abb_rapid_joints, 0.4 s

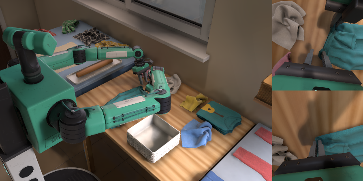R joints 84 17 -101 64 -84 71 -44, 715 -61 31, -1 14 -99, -100 -1 1, 6. L joints 75 15 -76 54 87 -79 -53, 762 64 64, 0 -30 -95, -100 -2 0, 30. Torso joints 569. Base. Camera -236 -946 1114, 53 58 -62, 74 -68 0
T_ROB_R: MoveAbsJ [84.4,16.6,-100.7,64.5,-83.8,70.7,-43.9], vmax, fine, tool0;
T_ROB_R: g_MoveTo 6.4;
T_ROB_L: MoveAbsJ [75.4,15.0,-76.0,53.7,86.7,-78.9,-53.5], vmax, fine, tool0;
T_ROB_L: g_MoveTo 29.9;
Set_torso [568.7];
Set_base [0.0,0.0,0.0];

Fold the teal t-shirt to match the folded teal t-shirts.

T_ROB_R: MoveAbsJ [84.4,16.6,-100.7,64.5,-83.9,70.6,-43.8], vmax, fine, tool0;
T_ROB_R: g_MoveTo 4.9;
T_ROB_L: MoveAbsJ [77.5,19.8,-75.9,62.7,85.4,-83.2,-34.3], vmax, fine, tool0;
Set_base [0.0,0.1,0.0];
